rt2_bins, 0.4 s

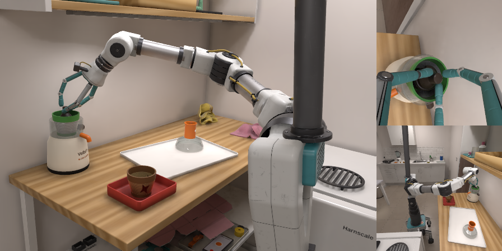R 829 -172 222, 64 21 -74, 61 -71 34, 22, tips 0 -20 199, 12 6 198, -16 8 199. Base. Camera -52 649 533, 42 -86 -30, -89 -46 6

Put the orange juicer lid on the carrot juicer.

0 128 128 128 128 128 128 194 128 122 128 137 134 129 123 132 128 128 128 128
